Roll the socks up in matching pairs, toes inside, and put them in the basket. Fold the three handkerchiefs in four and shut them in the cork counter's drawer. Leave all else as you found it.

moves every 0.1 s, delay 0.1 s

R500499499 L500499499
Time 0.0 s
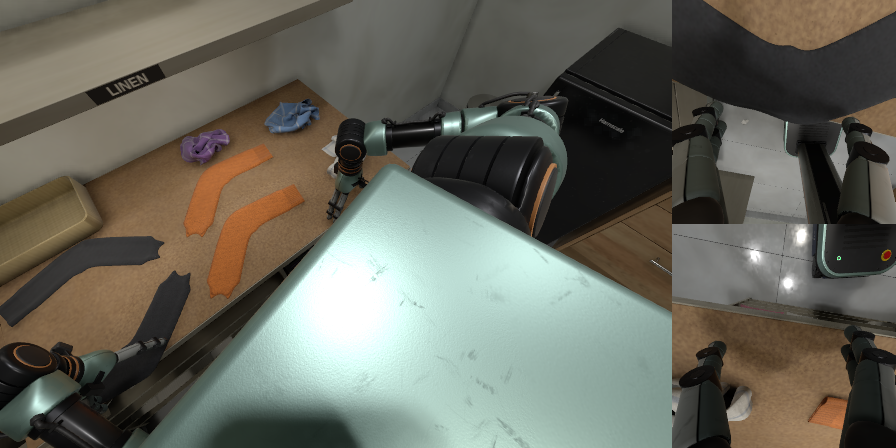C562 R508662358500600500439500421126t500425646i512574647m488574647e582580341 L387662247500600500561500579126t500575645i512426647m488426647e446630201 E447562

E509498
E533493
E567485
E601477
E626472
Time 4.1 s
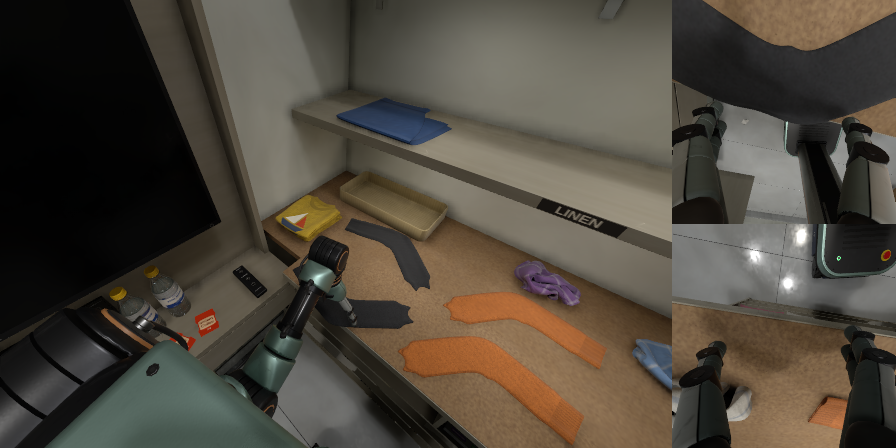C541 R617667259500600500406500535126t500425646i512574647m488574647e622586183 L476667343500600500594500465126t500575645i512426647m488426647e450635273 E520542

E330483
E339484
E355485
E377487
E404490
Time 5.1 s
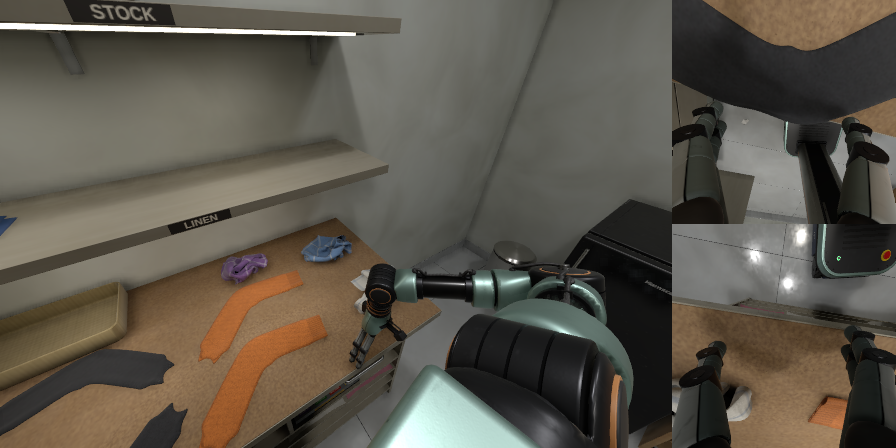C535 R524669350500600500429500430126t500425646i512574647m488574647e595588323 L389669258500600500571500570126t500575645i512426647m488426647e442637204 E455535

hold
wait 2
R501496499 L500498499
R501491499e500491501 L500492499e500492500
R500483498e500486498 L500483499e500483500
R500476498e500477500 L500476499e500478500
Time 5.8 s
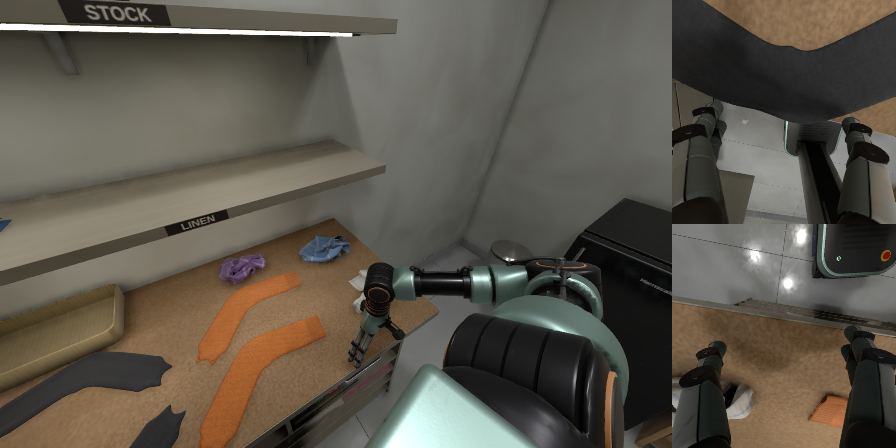C535 R524669351500600500429500430126t500425646i512574647m488574647e595586324 L389669257500600500571500570126t500575645i512426647m488426647e442637204 E455535

R501471498e500464508 L501472498e499477501
R501472499e500467507 L500473498e499478501
R500476499e500476501 L500477499e499478500
R500477499e500479500 L500478499e499478500
R501478499e500480499 L500478499e500478500
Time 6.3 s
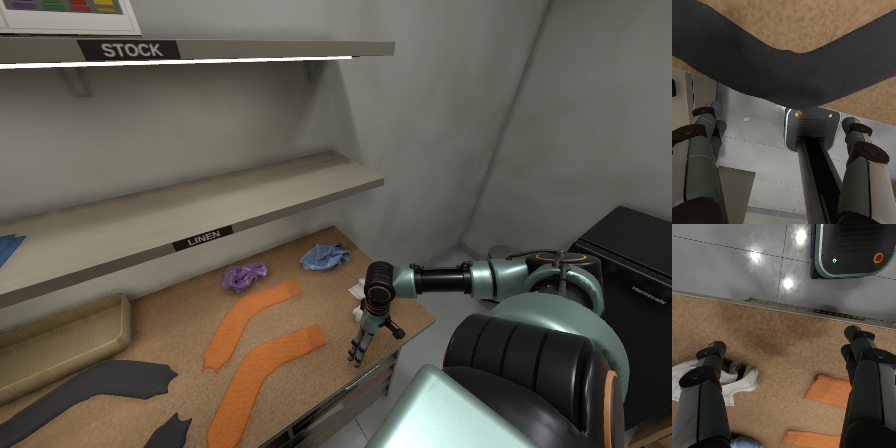C535 R524667350500600500429500430126t500425646i512574647m488574647e595582326 L389667257500600500571500570126t500575645i512426647m488426647e441636204 E455535

R501479499e500486496 L500480499e500478499
R500485499e500498490 L500486499e501480498
R500493498e500504492 L500494498e501489499
hold
R500499499
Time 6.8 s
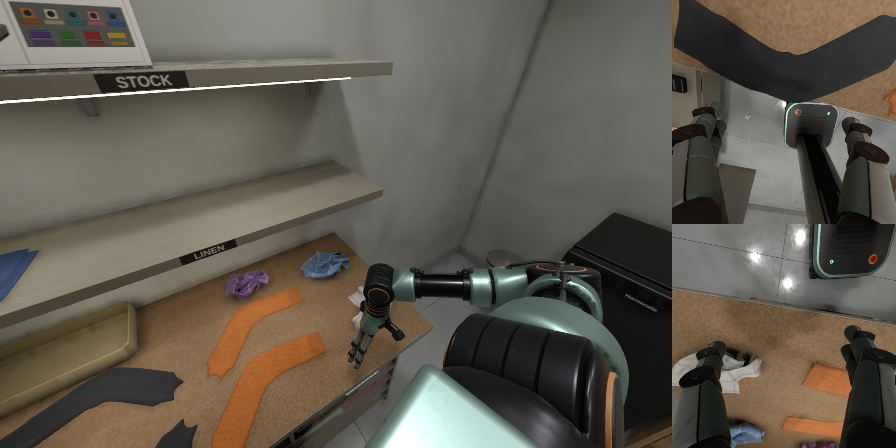C535 R524669351500600500429500430126t500425646i512574647m488574647e595588324 L389669257500600500571500570126t500575645i512426647m488426647e442637204 E455535

hold
hold
B501499499
B508494493
B519486483
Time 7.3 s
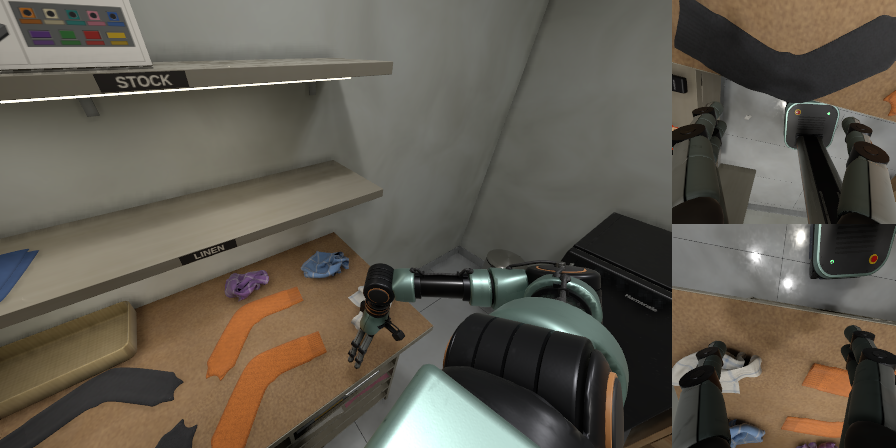C535 R524669351500600500429500430126t500425646i512574647m488574647e595588324 L389669257500600500571500570126t500575645i512426647m488426647e442637204 E455535

B531477471
B541469462
B546464457
B548462456
B544465459
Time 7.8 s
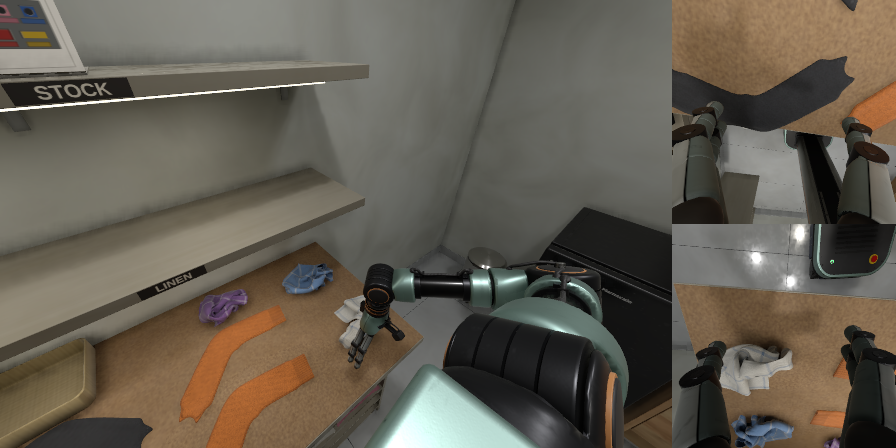C535 R524669351500600500429500430126t500425646i512574647m488574647e597588325 L389669257500600500571500570126t500575645i512426647m488426647e441637208 E455535

B537472465
B526480474
B513490487
L500499494
hold
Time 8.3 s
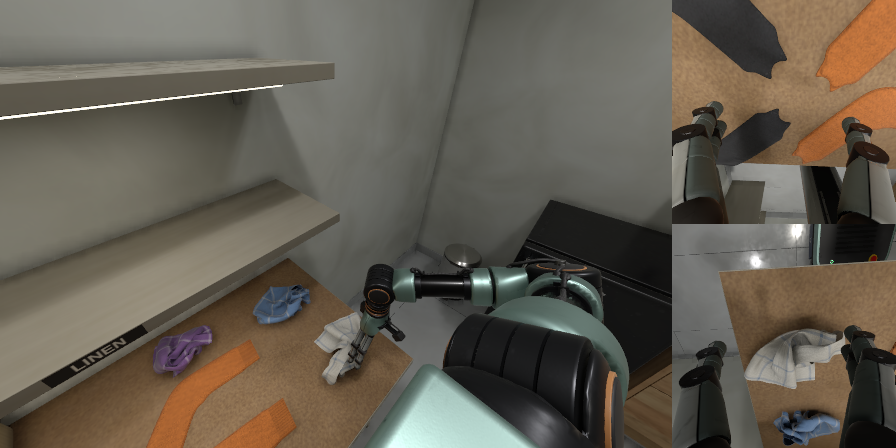C535 R524670349500600499429499430126t500425646i512574647m488574647e596587321 L389669256500600499571501570126t500575645i512426647m488426647e442637201 E455535

hold
hold
hold
hold
hold
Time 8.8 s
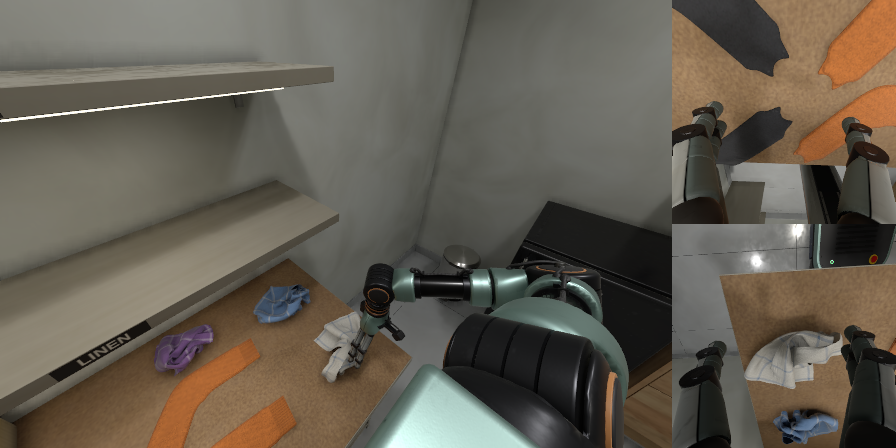C535 R524669351500600500429500430126t500425646i512574647m488574647e595588324 L389669257500600500571500570126t500575645i512426647m488426647e442637204 E455535

hold
hold
hold
E503501
E521510
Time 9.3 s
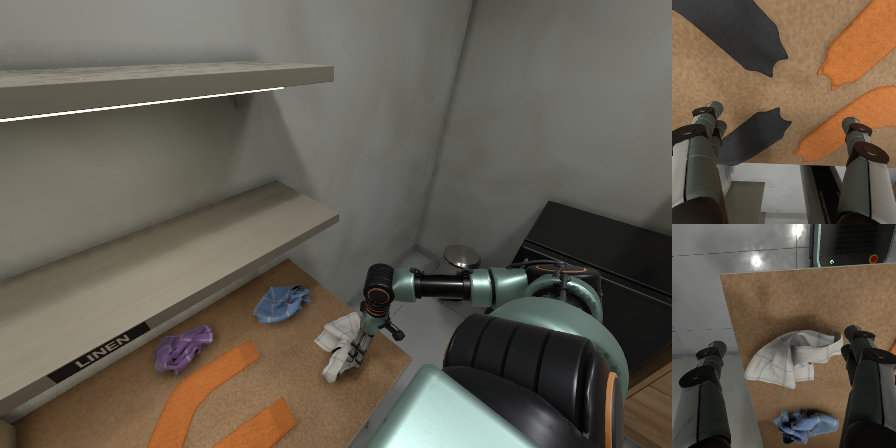C535 R524669351500600500429500430126t500425646i512574647m488574647e595588324 L389669257500600500571500570126t500575645i512426647m488426647e442637204 E455535

E551526
E586544
E615559
E628565
E623563
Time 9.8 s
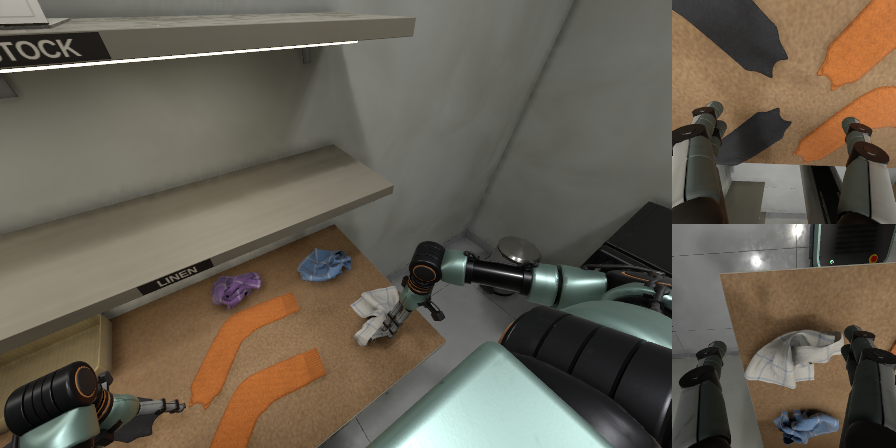C543 R556667340500600500412500452126t500425646i512574647m488574647e617585294 L401667288500600500588500548126t500575645i512426647m488426647e436635222 E471543

E600551
E565533
hold
hold
hold
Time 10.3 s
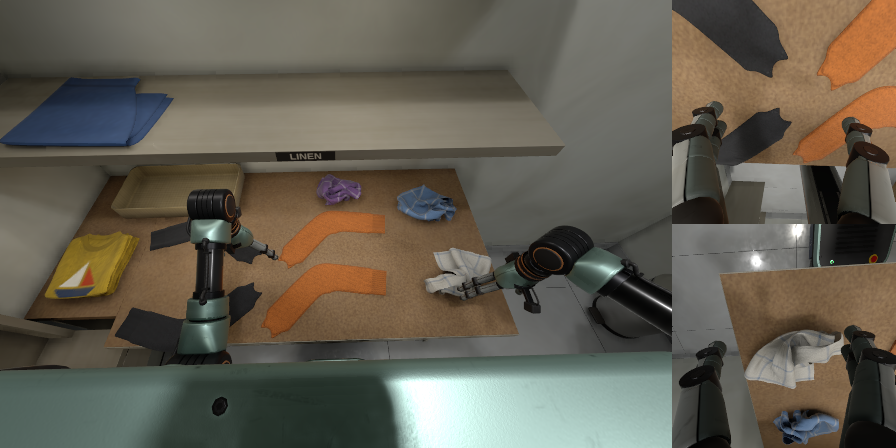C557 R600663303500600500400500499126t500425646i512574647m488574647e632581234 L438663330500600500600500501126t500575645i512426647m488426647e438631255 E499558

hold
hold
hold
R493501506t500503500i500497500m500497500 L502501501500507500500t500497500i500504500m500504500
R486503513t500512500i500489500m500489500 L504502502500513500500t500488500i500512500m500512500
R480505517500501500500i500488500m500488500 L505503503500516500500t500488500i500512500m500512500
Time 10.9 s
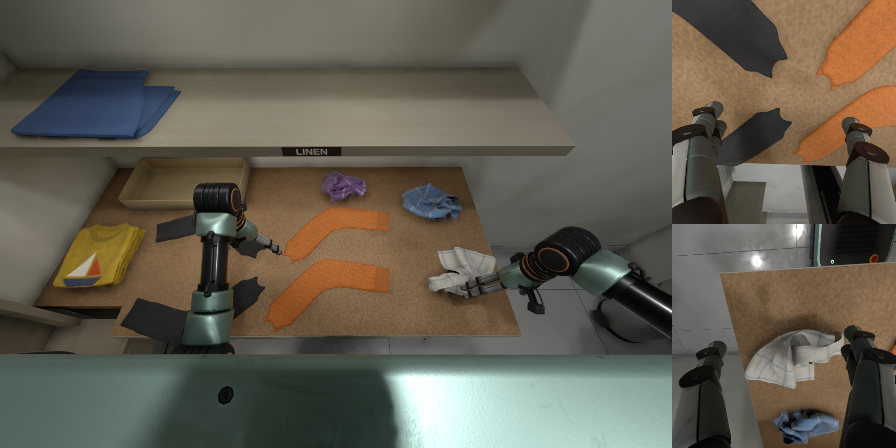C558 R600663303500600500400500500126t500426646i512573647m488573647e630586231 L440663331500600500600500496126t500574646i512427647m488427647e439631256 E500558

R480505518t500510499i500489499m500489499 L506504503500518500500t500490500i500511500m500511500
R478506519t500507499i500490499m500490499 L506504503500519500500t500493500i500511500m500511500
R479506518500501499500t500506500i500489500m500489500 L506504504500518500500t500494500i500511500m500511500
R479505518t500506500i500488500m500488500 L506504504501518499500t500494500i500511500m500511500
R480505518501501500500t500506500i500487500m500487500 L506504503501518499500t500494500i500511500m500511500
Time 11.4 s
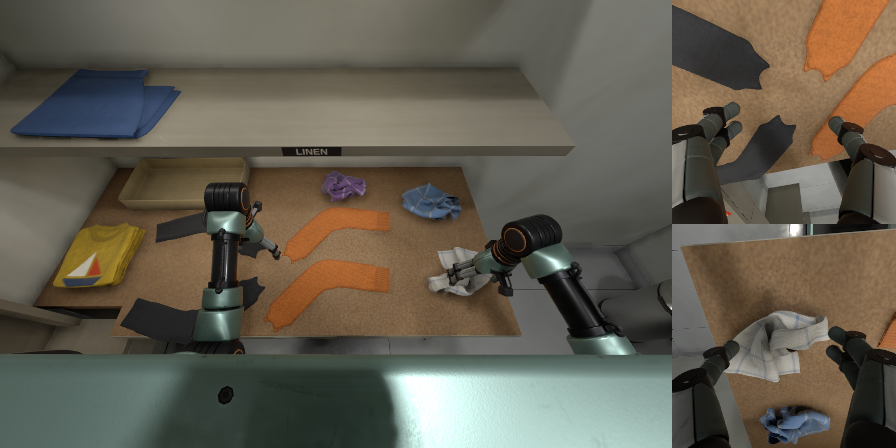C558 R590666313500600499400500502096t500441645i512555646m488555646e606616235 L443665333500600500593500465096t500559646i512446647m488446647e444630258 E500558

R479505518501501500500t500508500i500488500m500488500 L506503502500519500500t500493500i500511500m500511500
R479506518t500508500i500488500m500488500 L507503503500519500500t500492500i500511500m500511500
R479506519t500509500i500489500m500489500 L507504504500518500500t500491500i500512500m500512500
R479505519500501499500t500509500i500495500m500495500 L506504503500518500500t500491500i500505500m500505500
R480505518t500509500i500495500m500495500 L506503503500518500500t500491500i500505500m500505500
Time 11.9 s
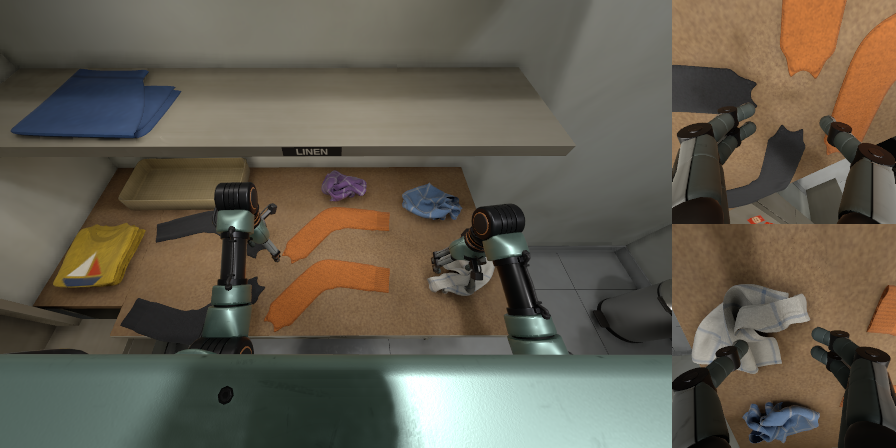C558 R579670323500600500400500503067t500452646i512537647m488537647e585627245 L447668336500600500576500435069t500548646i512462647m488462647e447629259 E500558

R479505518500501500500t500510500 L507504503500519500500t500491500i500503500m500503500
R479505518t500503500i500496500m500496500 L507504503501519500500t500500499i500502499m500502499
R480505518501501500500t500501500i500499500m500499500 L507503503501518500500t500493499i500508499m500508499
R480506519t500502500i500499500m500499500 L507504503500518500500t500495500i500501500m500501500
R480506519t500511499i500493499m500493499 L506503504500518500500t500495500
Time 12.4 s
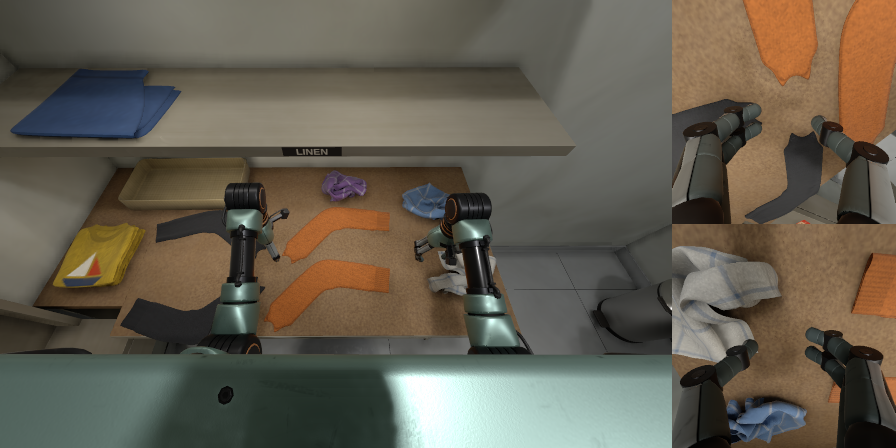C558 R568673333500600500400500505053t500462646i512531647m488531647e569630255 L451670338500600500551500414054t500539645i512468646m488468646e451629260 E500558

R481505519500501500500t500505500i500501500m500501500 L504502502500513500500t500497500
R483503519i500502500m500502500 L502501500500506500500t500499500
R488501514
hold
R500499500
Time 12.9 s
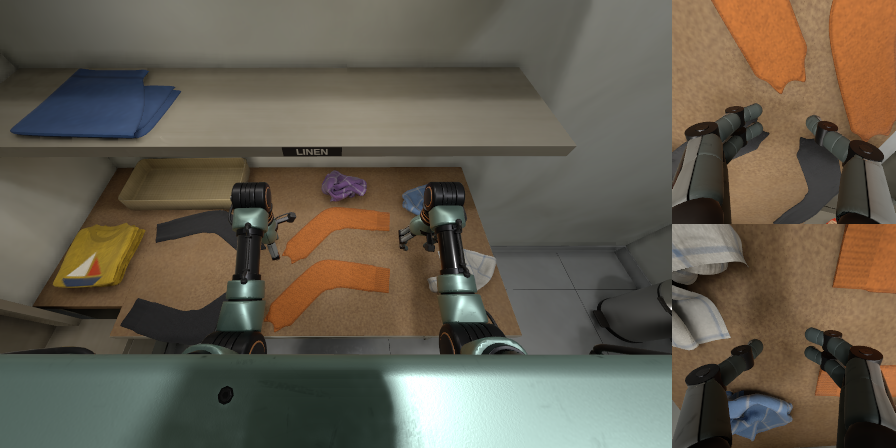C558 R560676342500600499400500506047t500468645i512531646m488531646e559628264 L453671339500600500534500406048t500533646i512468647m488468647e453628260 E500558

hold
hold
hold
L499499499
L499498499
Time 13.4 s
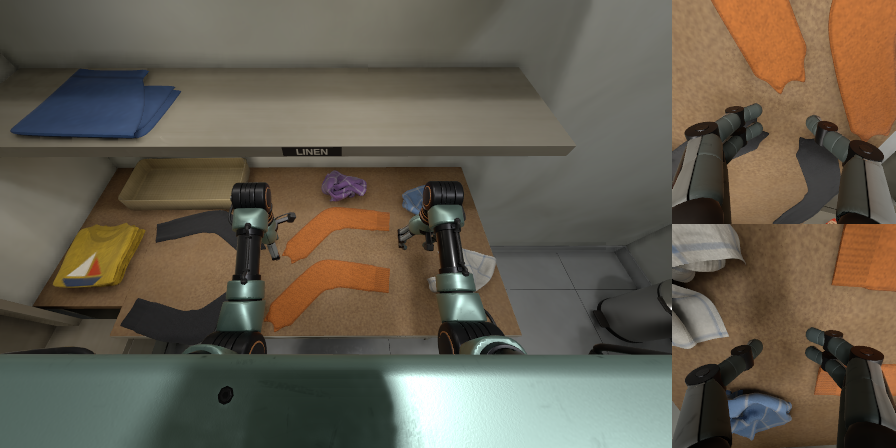C558 R560676343500600500400500506047t500467646i512532646m488532646e559628264 L453671339500600500534500406048t500533646i512468647m488468647e453628260 E500558

R500498498
hold
hold
hold
B500498500
B498488500
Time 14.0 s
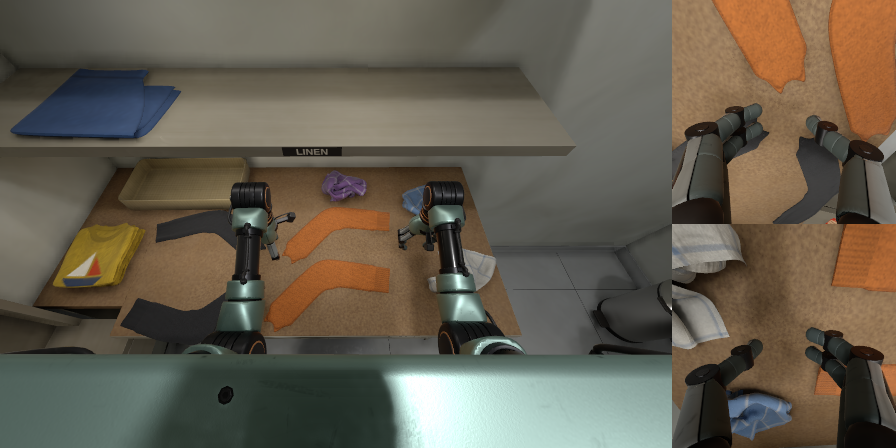C558 R560675343500600500400500506047t500467646i512532646m488532646e559628264 L453671339500600500534500406048t500533646i512468647m488468647e453628260 E500558

B496476500
B495468500
B496474500
hold
hold
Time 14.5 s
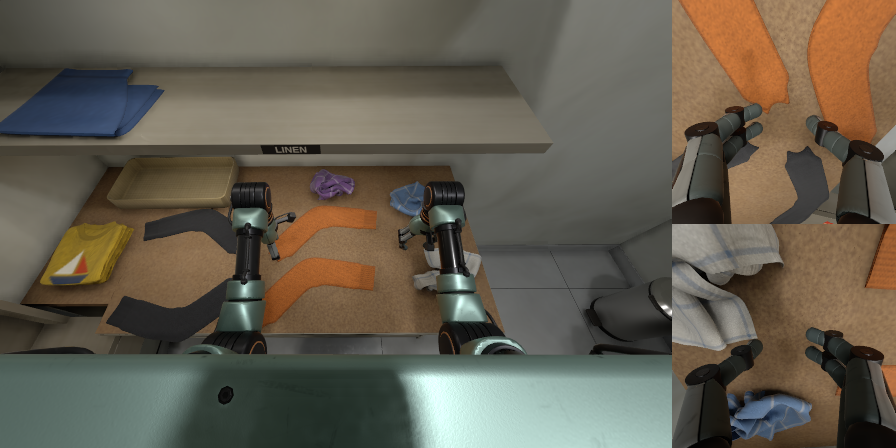C558 R558676343499600500400499506048t500467646i512532646m488532646e556628265 L451670339499600500534501406048t500533646i512468647m488468647e449628261 E500558

R490497501
hold
hold
hold
hold
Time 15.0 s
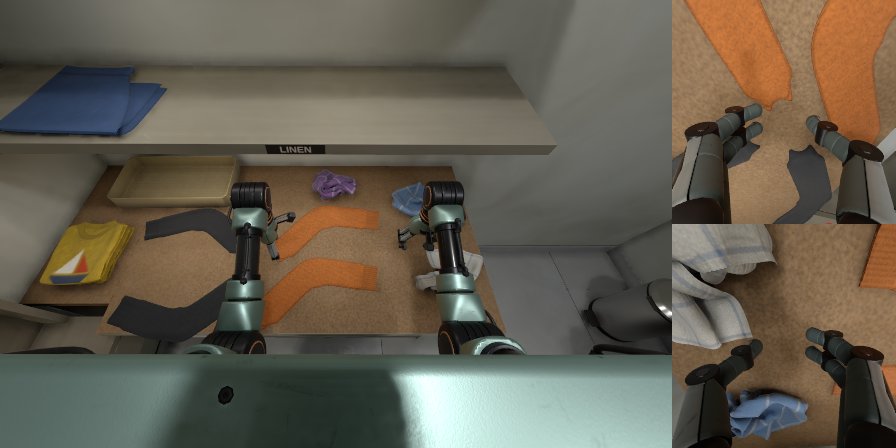C558 R560675343500600500400500506048t500467646i512532646m488532646e560628264 L453671339500600500534500406048t500533646i512468647m488468647e454628260 E500558

hold
hold
hold
R491501507 L500502501500508500500
R484503515 L502505503500515500500
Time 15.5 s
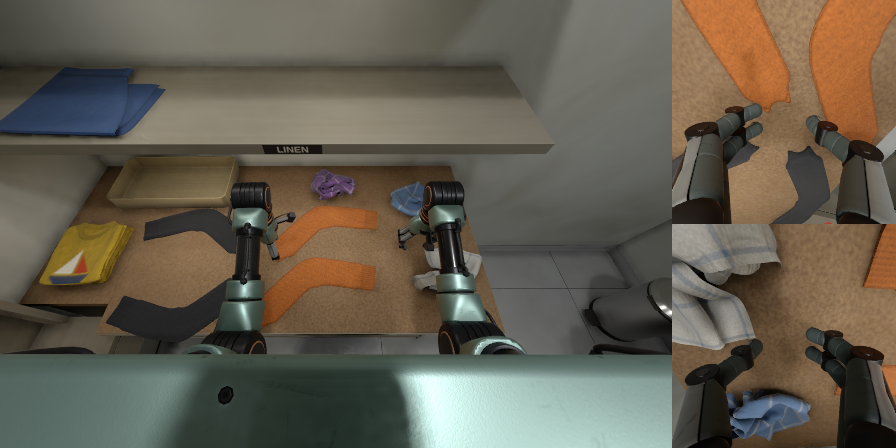C558 R560676343500600500400500506048t500467646i512532646m488532646e560628264 L453671339500600500533500406048t500533646i512468647m488468647e453628260 E500558

R480504519500501500500 L501507504500519500500
R479504520 L500507505500519500500
R478503520 L500507505500520500500
R479503519501501500500 L501506504500519500500
R480503519 L501506503501519500500
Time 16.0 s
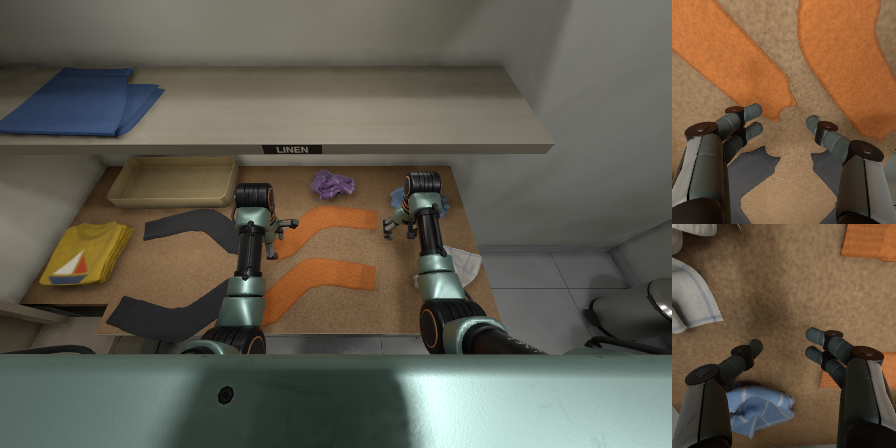C558 R548678355500600500400500507048t500467646i512532646m488532646e550623275 L453675342500600500495500400048t500533646i512468647m488468647e452628263 E500558

R480504518 L501506504501518500500
R480504518500501500500 L501507504500519500500
R479504519 L501507504500519500500
R480503519501501500500 L501507504500519500500
R480503519501501500500 L501506505500519500500
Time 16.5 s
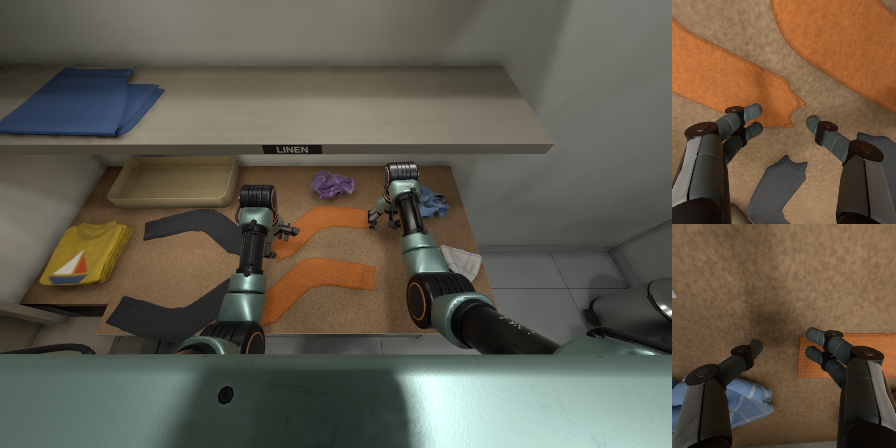C558 R537681365500600500400500509048t500467646i512532646m488532646e544616286 L454680344500600500462500408048t500533646i512468647m488468647e452627264 E500558

R480503519 L501506504500519500500
R480503519500501500500 L501506504500519499500
R481503517 L501506504500517499500
R482503516 L501506503500516500500
R488502511 L501504502500512500500
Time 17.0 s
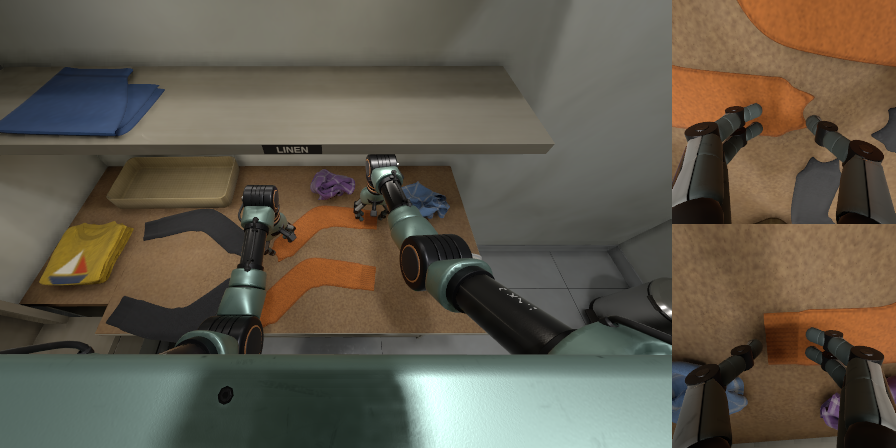C558 R527683375501600499401501510048t500467646i512532646m488532646e541602300 L454683347500600500434500425048t500533646i512468647m488468647e451626267 E500558

R495499504501501501500
hold
hold
hold
hold
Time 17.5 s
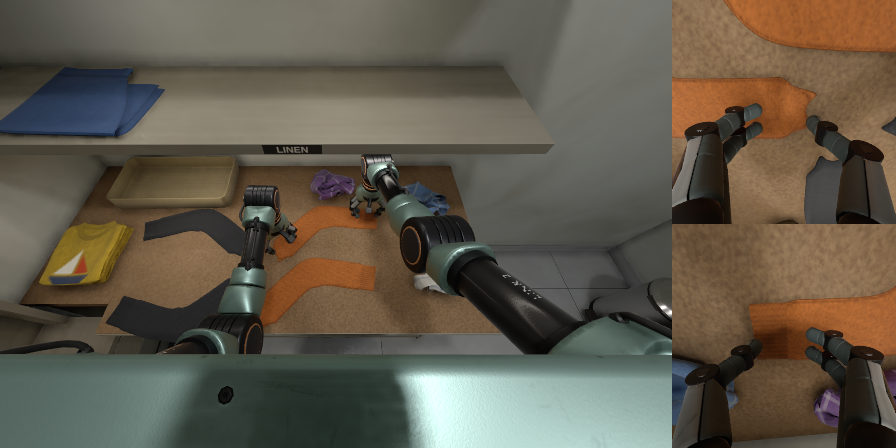C558 R526683377500600500401500511048t500467646i512532646m488532646e541599302 L454684347500600500430500428048t500533646i512468647m488468647e451626267 E500558

hold
R501499497
hold
hold
hold
L500500499
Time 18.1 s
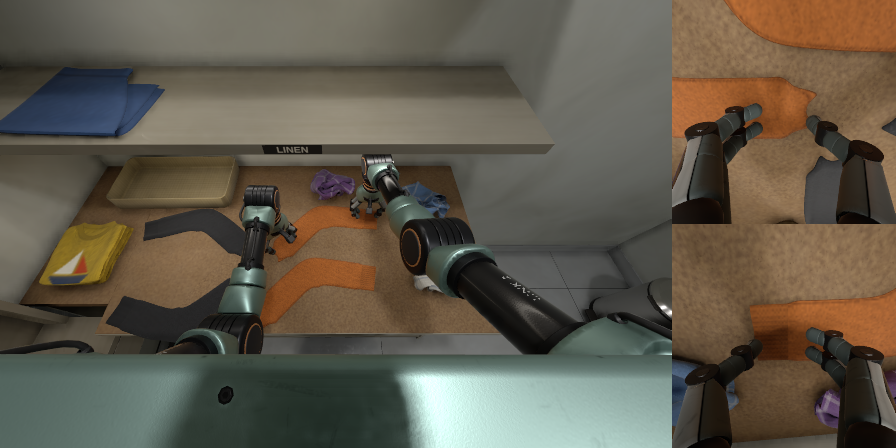C558 R526684376500600500401500511048t500467646i512532646m488532646e541600302 L454684347500600500430500428048t500533646i512468647m488468647e451626267 E500558

R500502497 L501503500
R499505496 L502506500
R498507495 L503507501
R498507496 L502507501
R499505497 L502505500
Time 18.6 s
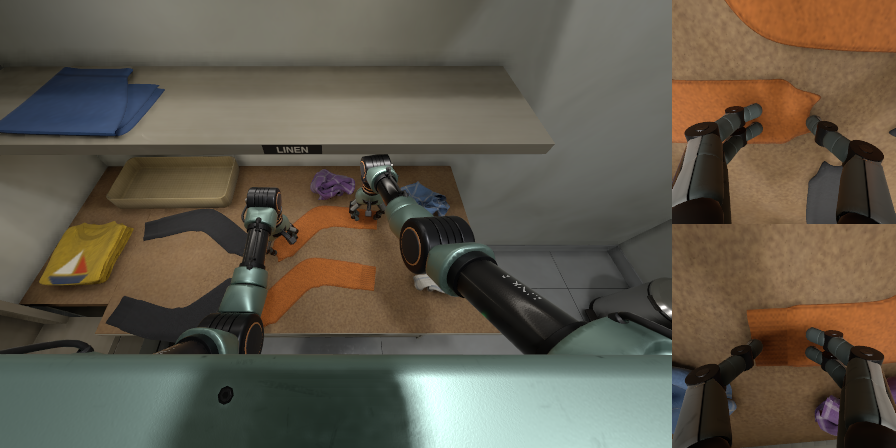C558 R525687375500600500401500511048t500467646i512532646m488532646e541598303 L455687348500600499430500428048t500533646i512468647m488468647e451626268 E500558

R500501498 L501503499
R501500497 L500501499501500500500
R501500497 L500501499
R501500498
hold
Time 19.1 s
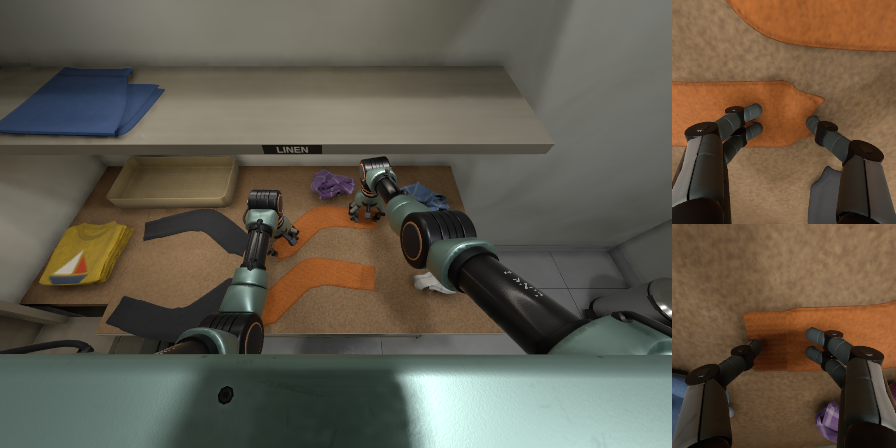C558 R525688375500600500401500511048t500467646i512532646m488532646e541597304 L455688348500600500430500428048t500533646i512468647m488468647e451626268 E500558

hold
Rt500499500
L500500499
R500499497
R501500497 L500501499
R501501497 L500502499
Li500499500m500499500
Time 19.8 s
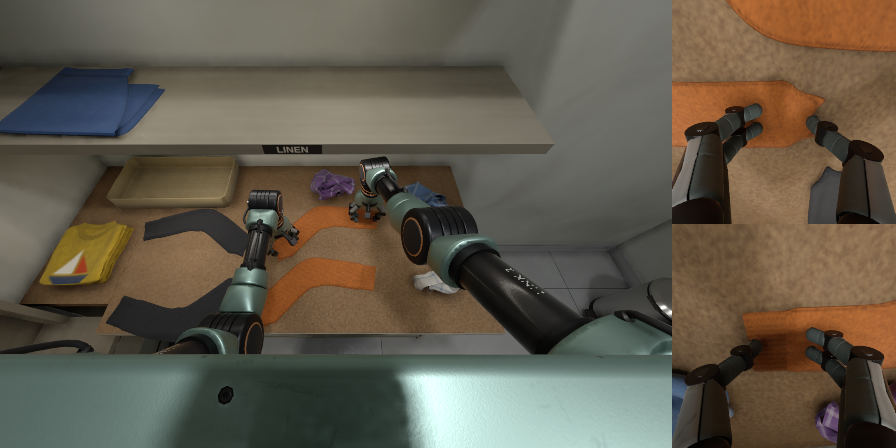C558 R525689376500600500401500511048t500467645i512532646m488532646e541595305 L456689348501600501430501428048t500533646i512469647m488469647e451626268 E500558

Re500490507 L500502499
hold
Rt500499500
hold
Rt500503500i500496500m500496500 Lt500496500i500503500m500503500
Rt500504500i500495500m500495500 Lt500495500i500504500m500504500
Rt500505500 Lt500495500
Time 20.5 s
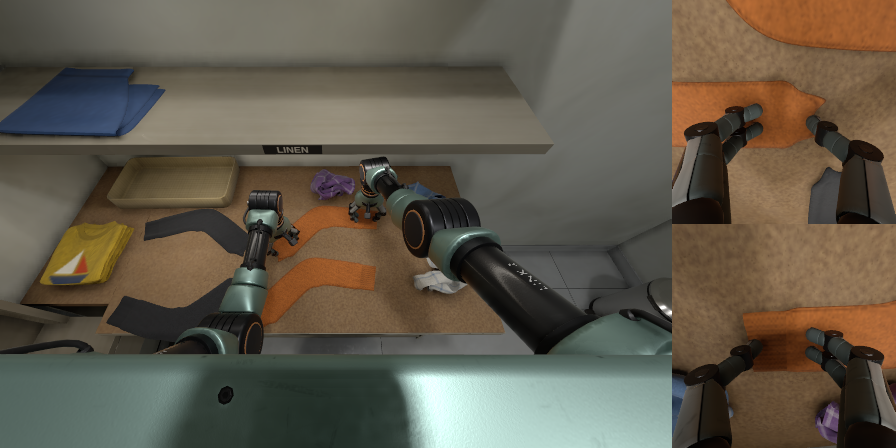C558 R525689376500600500401500511046t500468645i512531646m488531646e541593307 L456689348501600501430501428046t500532646i512469646m488469646e451626268 E500558

Ri500495500m500495500 Lt500495500i500504500m500504500
Rt500505500i500495500m500495500 Lt500495500i500504500m500504500
Rt500505500m500495500 Lt500495500i500504500m500504500
Rt500505500i500495500m500495500 Lt500495500i500504500m500499500
Rt500505500i500495500m500495500 Lt500495500i500504500
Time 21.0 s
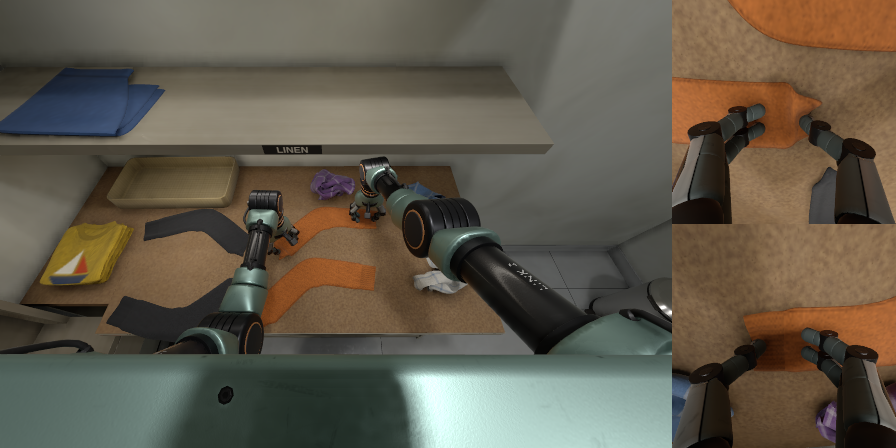C558 R525689376500600500401500511038t500472645i512526646m488526647e541593307 L456689348501600501430501428036t500525646i512472646m488471646e451626268 E500558

Rt500505500i500495500m500495500 Lt500495500i500504500
Rt500505500i500495500m500495500 Lt500495500i500500501
Rt500505500i500495500m500495500 Lt500495500
Rt500505500i500495500m500494500 Lt500495500
Rt500506500i500495500m500494500 Lt500495500
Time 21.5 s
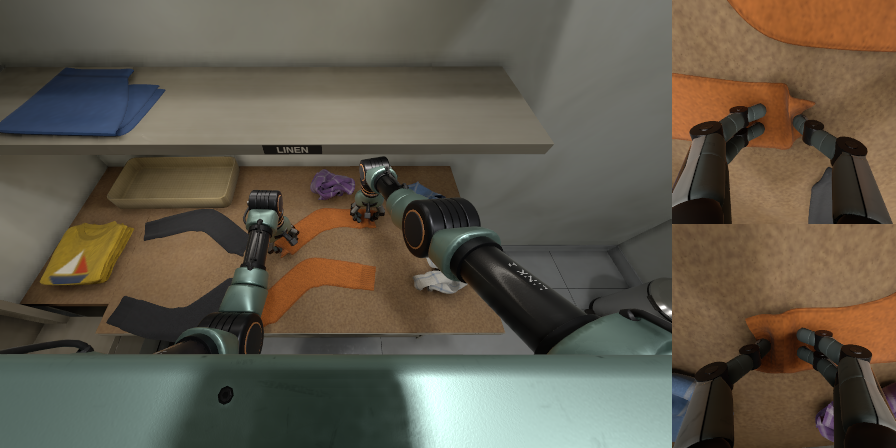C558 R525689376500600500401500511028t500477646i512521647m488522647e541593307 L456689348501600501430501428029t500518646i512473647m488470646e451626268 E500558

Rt500506500i500495500m500494500 Lt500495500
Rt500506500i500494500m500494500 Lt500495500
Rt500506499i500494499m500493499 Lt500495500
Rt500506499i500494499m500493499 Lt500495500
Rt500506499i500494499m500493499 Lt500495500
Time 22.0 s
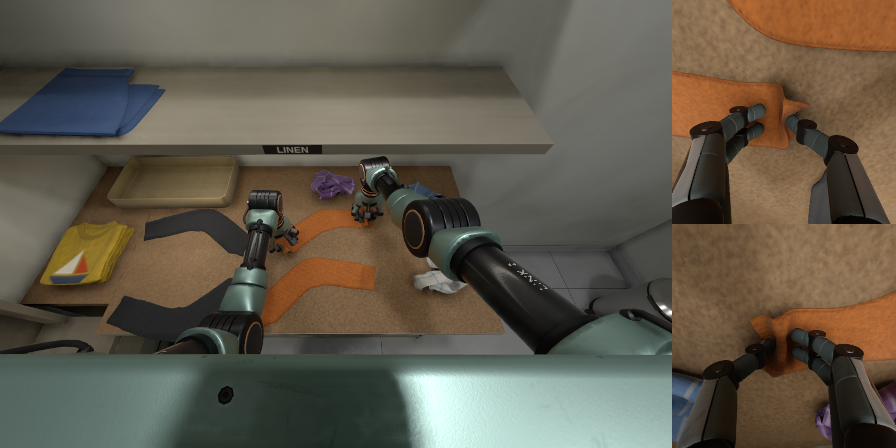C558 R525688376500600500401500511015t500483646i512515647m488516647e541592307 L456689348501600501430501428022t500510646i512472647m488470646e451626269 E500558

Rt500505500i500495500m500493499 Lt500495500
Rt500505500i500496500 Lt500495500
Rt500505500i500496500m500494499 Lt500496498i500504499m500503500
Rt500501500i500495500m500494500 Lt500488493i500512497m500511498
Ri500495500m500495500 Lt500480487i500520494m500518495
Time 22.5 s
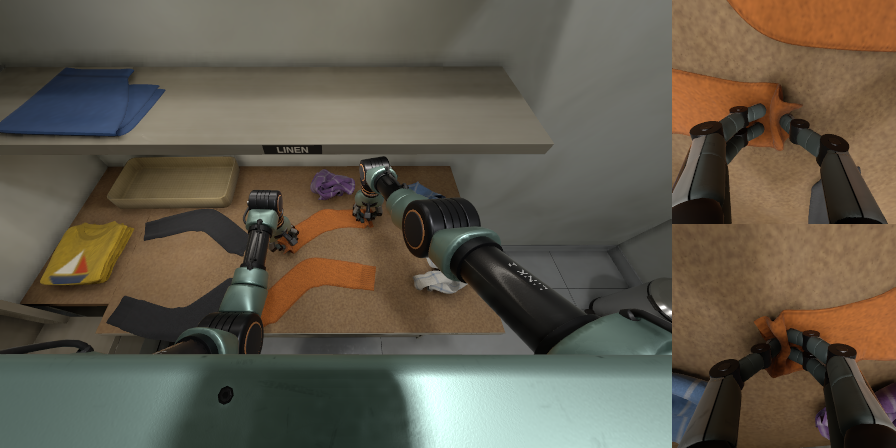C558 R525689376500600500401500511004t500489646i512510647m488509647e541593307 L456689348501600501430501428015t500503645i512473647m488470646e451626268 E500558

Ri500494500m500495500 Lt500481488i500520494m500519495
Ri500493499m500494499 Li500515495m500515495
Ri500498499m500493499 Lt500487492m500514496
Rt500512495i500491496m500492496 Li500515495
Rt500521490i500484492m500486492
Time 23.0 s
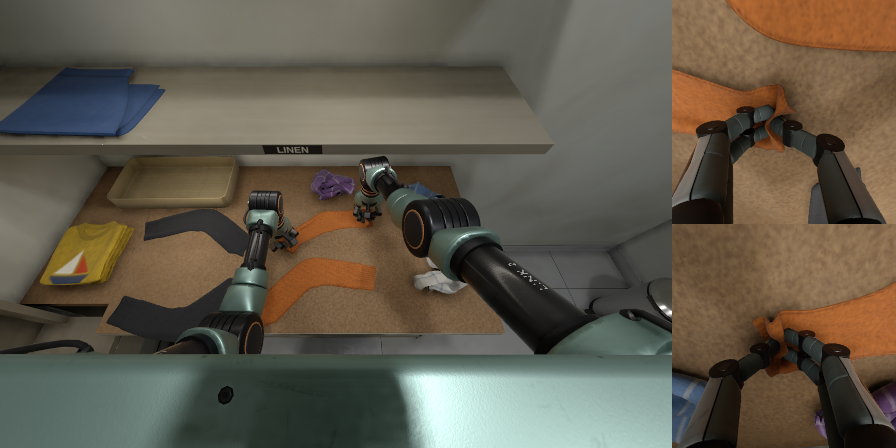C558 R525688376500600500401500511001t500487646i512506648m488505647e541592307 L456689348501600500430501428000t500494640i512481645m488479644e451626268 E500558

Rt500527485i500479489m500481489 Lt500486491i500516495
Lm500514496
R501501497
hold
Re500495503
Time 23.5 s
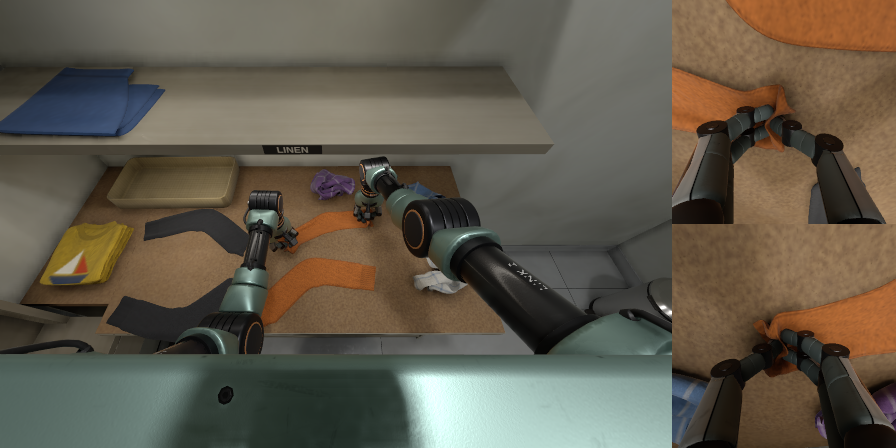C558 R525689376500600500401500511000t500490645i512504646m488504646e541592307 L456689348501600500430501428000t500493641i512481645m488479645e451626268 E500558

Lt500485490i500517494
hold
hold
Lm500515495
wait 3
L499500499
hold
R501500497e500505497
Re500507496
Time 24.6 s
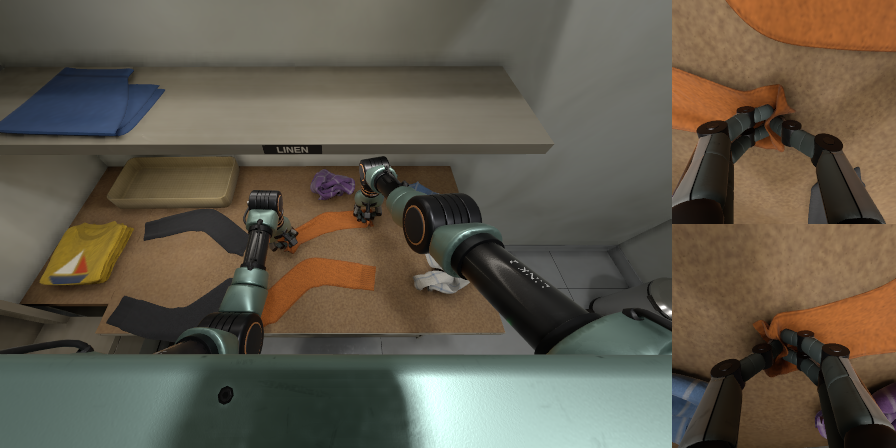C558 R525689376500600500401500511000t500491645i512504646m488504646e541591308 L456689348501600500430501428000t500493641i512481645m488479645e451626268 E500558

hold
hold
R500496496 L499495498
R500491493 L499490496
R501487491 L499487495
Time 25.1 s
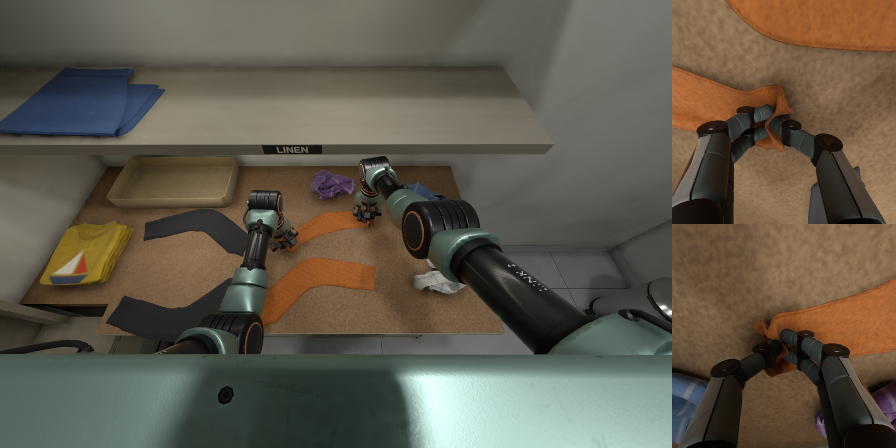C558 R525688375500600500401500511000t500491645i512504646m488503646e541600302 L455688347500600500430500428000t500493641i512481645m488480645e451626267 E500558

R501485492 L499486494
R500486493 L499486494
R500487494 L499488496
R500492495 L499492498
hold
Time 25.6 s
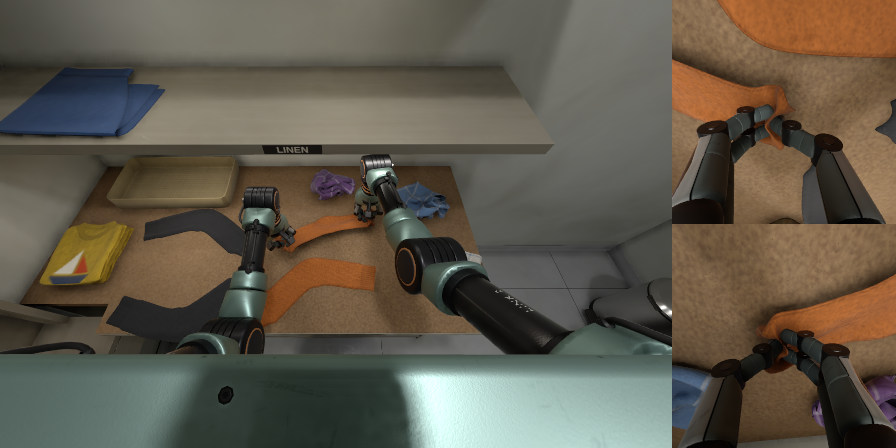C558 R525682372500600500401500511000t500491645i512504646m488503646e539607295 L455682346500600500430501428000t500493641i512481645m488480645e452627266 E500558

L500499499
hold
R501498499
hold
L501499498
hold
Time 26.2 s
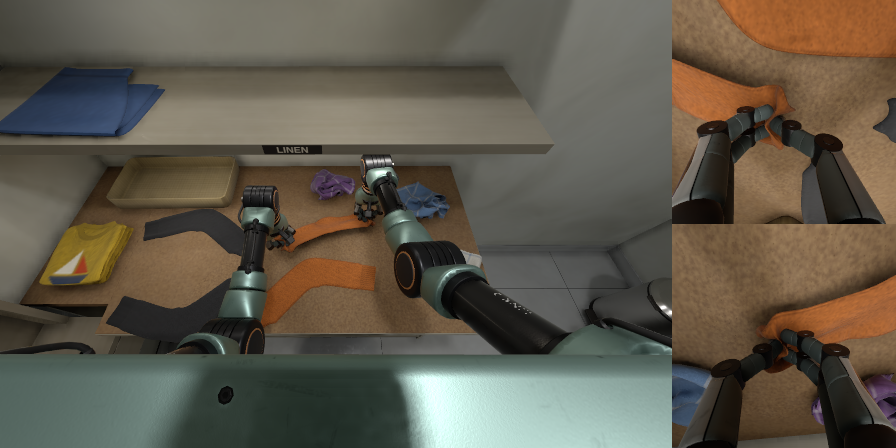C558 R525681372500600500401500511000t500491645i512504646m488503646e539607294 L455682345500600500430500428000t500493641i512481645m488480645e452627265 E500558

hold
hold
R497497494500499505500 L499496495
R494495490500498510500 L498494491
R493494487501498512500 L497493489
